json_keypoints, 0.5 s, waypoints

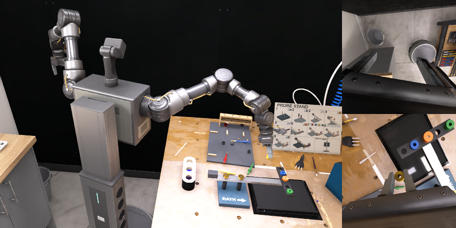R 259 -817 166, -13 -35 -93, -99 -1 14, 24. L 309 576 344, 0 0 -100, 0 -100 0, 110. Base. Camera -1000 -755 1083, 79 32 -51, 39 -92 2
{"right": {"points": [274.7, -774.4, 277.7, 280.9, -816.4, 163.4, 237.6, -816.7, 169.5]}, "left": {"points": [308.6, 575.9, 464.1, 308.5, 510.9, 344.1, 308.6, 640.9, 344.0]}, "base": [0.0, 0.0, 0.000]}

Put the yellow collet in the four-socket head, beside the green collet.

{"right": {"points": [196.2, -835.0, 267.3, 167.0, -904.9, 171.8, 131.2, -883.4, 176.3]}, "left": {"points": [308.3, 575.8, 464.2, 308.3, 510.8, 344.2, 308.3, 640.8, 344.2]}, "base": [0.1, 0.0, 0.000]}
